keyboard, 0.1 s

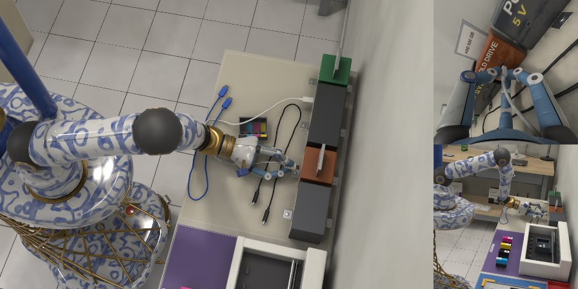R 135 1263 532, 94 23 -25, -23 97 3, 3, tips 0 -15 145, 5 4 143, -5 4 143. Base. Camera 1303, -3 90 43, 100 4 0

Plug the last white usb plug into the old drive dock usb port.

> d1 f1 z15
